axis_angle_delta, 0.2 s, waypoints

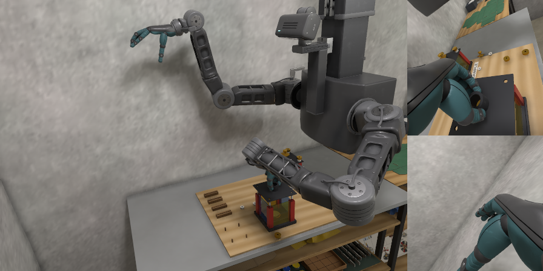R 666 -286 709, 59 -6 -80, 80 -7 59, 96, tips 15 -12 123, 21 106 124, 4 106 125, -13 107 122. L 301 29 176, 0 -1 -100, 86 51 -1, 28, tips 15 -25 124, 24 -68 125, 7 -69 125, -11 -43 56. Base. Camera 808 879 830, -25 -88 -39, -94 31 -10

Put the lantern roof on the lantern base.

right position: 0.0 0.0 0.0
left position: 0.0 0.0 -0.6; rotation: -0.50 0.10 0.86 0.9; gripper: 1.4; thumb: 0.2 -1.9 -0.5; index: -0.1 0.9 -0.2; middle: 0.0 1.0 -0.3; ring: 0.0 0.0 0.0
base: 0.0 0.0 0.0
